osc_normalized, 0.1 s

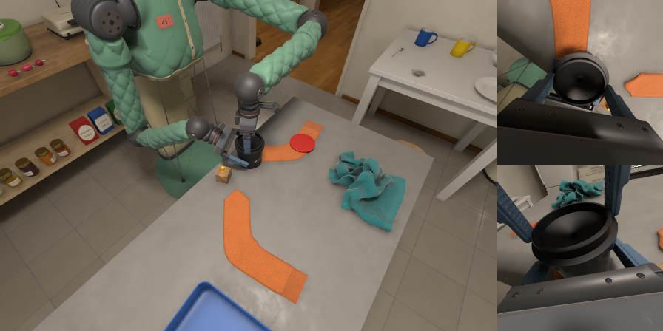R 670 -181 43, 88 34 -34, 36 -93 0, 110. L 671 -181 109, 0 1 -100, 48 -88 0, 93. Camera 1041 -668 729, -38 49 -78, 79 61 0

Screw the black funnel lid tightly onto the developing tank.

[0.000, -0.001, 0.000, 0.000, 0.000, 0.000, -0.27, 0.000, -0.001, 0.000, 0.000, 0.000, 0.000, -0.51]
